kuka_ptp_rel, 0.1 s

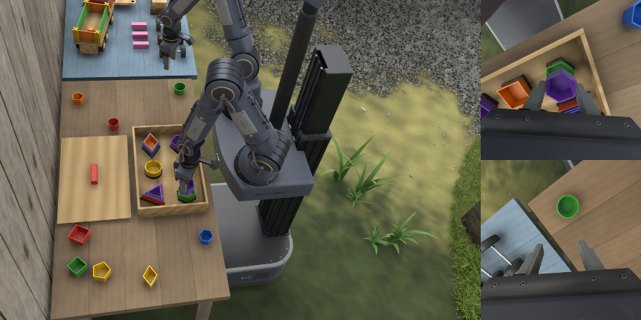R joints 18 19 -28 118 -11 32 -6, 299 -439 131, 0 0 -100, 48 88 0, 59. L joints -32 38 -22 136 -26 15 10, 298 139 94, 0 0 -100, 50 87 0, 50. Torso joints 519. Base. Camera 482 1043 1439, -23 -58 -79, -97 19 14

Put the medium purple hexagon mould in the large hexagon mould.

L: GRIP(47.2)
